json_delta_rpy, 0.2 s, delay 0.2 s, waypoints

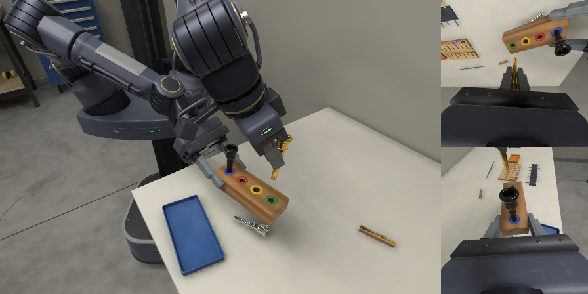R 516 324 152, 60 62 -51, 74 -68 4, 56. L 578 401 248, -12 40 -91, -94 -35 -3, 12. Camera 923 344 544, -78 -7 -62, -5 100 -5

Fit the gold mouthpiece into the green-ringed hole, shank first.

{"right": {"position": {"x": 0.1, "y": 0.8, "z": -0.1}, "rotation": {"roll": 0.0, "pitch": 0.1, "yaw": 0.6}, "grip": 0.41}, "left": {"position": {"x": 15.2, "y": -3.9, "z": -25.7}, "rotation": {"roll": 3.5, "pitch": 3.8, "yaw": -2.6}, "grip": 0.00}}
